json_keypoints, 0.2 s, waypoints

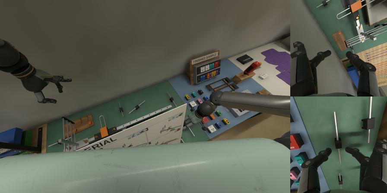R 348 -343 75, -3 7 -100, -32 94 8, 36, tips 0 -28 145, 23 98 133, 0 26 146, -23 101 131. L 422 396 411, 0 -1 -100, -98 17 0, 39, tips 0 29 145, 23 -93 137, 0 -28 146, -23 -103 129. Base. Camera 122 -5 846, 52 -4 -85, -7 -100 0
{"right": {"points": [351.1, -351.8, 195.0, 356.7, -369.7, 73.2, 338.9, -316.8, 77.5], "thumb": [0.0, -28.0, 144.6], "index": [23.0, 97.9, 133.3], "middle": [0.0, 25.6, 146.3], "ring": [-23.0, 100.9, 130.7]}, "left": {"points": [421.6, 396.6, 531.4, 392.4, 401.0, 411.4, 450.7, 390.7, 411.5], "thumb": [0.0, 29.1, 145.0], "index": [23.0, -93.3, 136.9], "middle": [0.0, -27.8, 146.4], "ring": [-23.0, -102.6, 129.3]}, "base": [0.0, 0.0, 0.000]}

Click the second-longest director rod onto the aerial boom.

{"right": {"points": [351.0, -351.7, 190.4, 356.6, -369.7, 68.6, 338.7, -316.6, 72.9], "thumb": [0.0, -28.4, 145.0], "index": [23.0, 102.5, 128.6], "middle": [0.0, 25.5, 146.9], "ring": [-23.0, 103.5, 128.3]}, "left": {"points": [421.5, 396.6, 531.4, 392.3, 401.0, 411.4, 450.7, 390.7, 411.4], "thumb": [0.0, 29.1, 144.5], "index": [23.0, -97.8, 133.0], "middle": [0.0, -27.2, 146.3], "ring": [-23.0, -102.0, 129.3]}, "base": [0.1, 0.1, 0.000]}
